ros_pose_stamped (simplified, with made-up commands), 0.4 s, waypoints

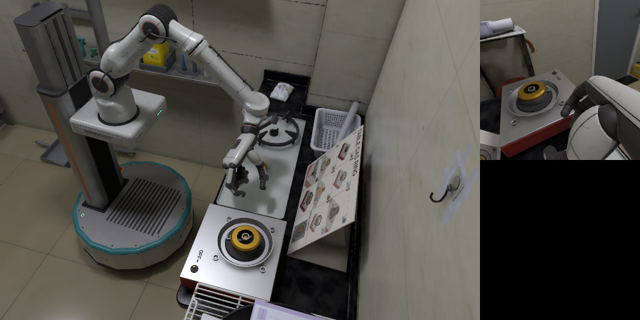R 720 -220 118, 52 -39 -76, -59 -81 1, 37, tips 22 24 172, 23 104 162, 9 62 105, -14 57 94, -30 55 85. Camera 913 -974 1060, -21 67 -71, 94 33 3
pose: {position: {x: 0.7199, y: -0.2198, z: 0.1183}, orientation: {x: 0.891, y: -0.290, z: 0.330, w: 0.114}}
gripper: {position: 0.0375}
thumb: {thumb_x: 0.0222, thumb_y: 0.0240, thumb_z: 0.1718}
index: {index_x: 0.0227, index_y: 0.1036, index_z: 0.1616}
middle: {middle_x: 0.0092, middle_y: 0.0619, middle_z: 0.1051}
ring: {ring_x: -0.0140, ring_y: 0.0569, ring_z: 0.0938}
little: {little_x: -0.0301, little_y: 0.0553, little_z: 0.0846}

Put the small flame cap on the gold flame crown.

pose: {position: {x: 0.7000, y: -0.1093, z: 0.0838}, orientation: {x: 0.905, y: -0.267, z: 0.313, w: 0.105}}
gripper: {position: 0.0280}
thumb: {thumb_x: 0.0223, thumb_y: 0.0325, thumb_z: 0.1585}
index: {index_x: 0.0236, index_y: 0.0992, index_z: 0.1559}
middle: {middle_x: 0.0092, middle_y: 0.0616, middle_z: 0.1045}
ring: {ring_x: -0.0140, ring_y: 0.0569, ring_z: 0.0932}
little: {little_x: -0.0298, little_y: 0.0553, little_z: 0.0848}
